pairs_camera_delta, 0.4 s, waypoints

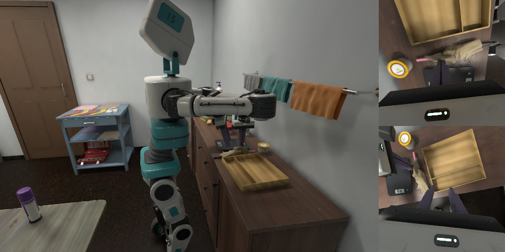R 209 83 965, 34 85 41, -21 50 -84, 46. L 335 121 1154, 2 94 35, -99 7 -12, 2. Base. Camera 588, -2 -94 -35

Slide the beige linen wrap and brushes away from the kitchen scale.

R: position x=+0 y=+0 z=+0 rotation rx=-0.1 ry=+0.0 rz=+0.0 | L: position x=-1 y=-5 z=-9 rotation rx=-0.3 ry=+0.4 rz=-0.1 grip=-1 | base forward=+0 left=+0 turn_left=+0.0
